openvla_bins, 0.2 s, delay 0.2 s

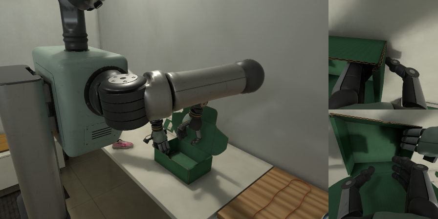R 117 144 1081, -15 81 57, -75 -47 47, 40, tips 0 -30 145, 23 28 146, 0 28 146, -23 28 147. L -19 241 1197, 11 94 33, -63 -19 76, 4, tips 0 11 141, 23 -10 145, 0 -10 145, -23 -9 144. Base. Camera 702, 2 -93 -38

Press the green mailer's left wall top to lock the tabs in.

128 128 128 128 128 128 0 128 162 119 128 115 132 128 114 132 128 119 132 128 128 128 128 128 128 1 128 128 128 128 128 128 128 128 128 128 128 128 128 128 128
